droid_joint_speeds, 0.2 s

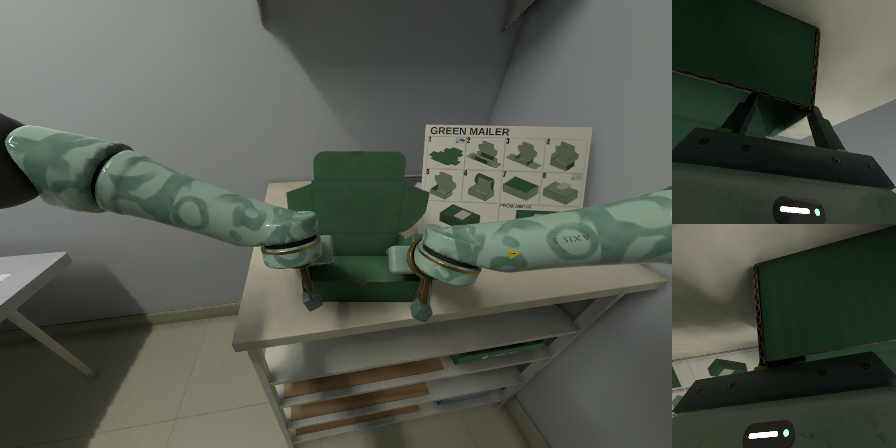R joints 129 29 -120 115 -147 71 -105, 617 -103 859, 66 7 -74, -11 99 0, 9. L joints 133 25 -120 116 -142 82 -95, 597 111 870, 62 8 -78, -17 99 -4, 71. Torso joints 163. Base. Head 6 34. Camera 239 10 1212, 82 9 -56, 11 -99 0

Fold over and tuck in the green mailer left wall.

[0.00, 0.00, 0.00, 0.00, 0.00, 0.00, 0.00, 1.00, 0.05, -0.04, -0.13, 0.11, -0.28, -0.02, 0.01, 0.36, 0.000, 0.000, 0.000, 0.00, 0.00, 0.00]
